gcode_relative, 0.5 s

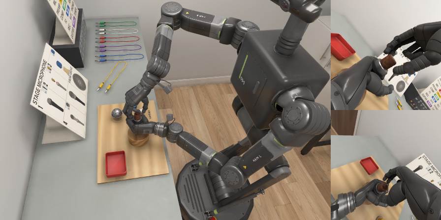R 481 -78 187, 0 0 -100, 93 37 0, 42, tips 15 18 124, 24 75 126, 6 75 125, -10 40 66, -21 39 60. L 515 -131 129, 50 -86 7, -86 -50 0, 8, tips 15 -16 124, 17 -40 87, 5 -38 71, -10 -34 65, -20 -32 63. Base. Camera 525 588 951, -16 -65 -74, -98 18 5

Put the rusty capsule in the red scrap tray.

T1 G91 G1 X0.4 Y0.0 Z-6.6 A0.0 B0.2 C0.1 S42.0
T2 G91 G1 X-0.5 Y-0.6 Z0.2 A0.0 B0.0 C0.0 S9.5
